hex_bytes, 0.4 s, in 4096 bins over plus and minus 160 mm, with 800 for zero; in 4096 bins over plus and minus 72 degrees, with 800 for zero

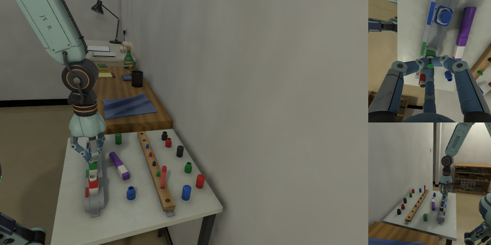R -236 416 523, 1 100 1, 100 -1 10, 6, tips 0 -10 145, 11 6 144, -9 6 145. Base. Camera 519, 5 46 89, 99 -11 0

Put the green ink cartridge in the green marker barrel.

8078027497F9802802DE1800800800800800800800800800800800800
